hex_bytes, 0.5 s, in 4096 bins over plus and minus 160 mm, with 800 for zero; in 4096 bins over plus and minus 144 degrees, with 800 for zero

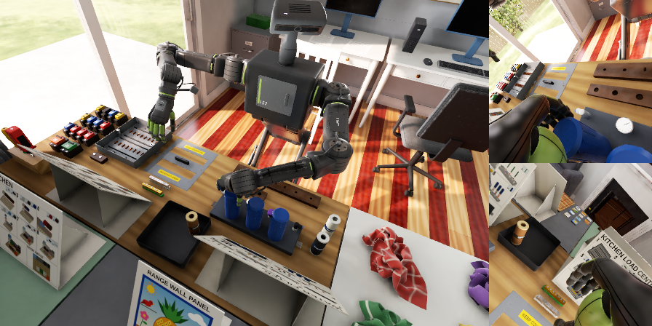R -268 624 738, -1 100 1, -33 0 -94, 52, tips 15 14 124, 21 81 126, 4 81 125, -12 81 122, -28 83 109. L -3 732 536, 1 100 -2, 43 -2 -90, 67, tips 16 -6 124, 22 -87 126, 4 -88 125, -13 -87 122, -27 -88 110. Base. Camera 891, 4 72 69, 100 -5 0

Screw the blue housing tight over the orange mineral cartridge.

7FA7FD8018008008007458008008008008008008008008008008008008008008007EA7E47F38007FE5534F48008008007F38048008008008008008008007F37DE7F2800800800
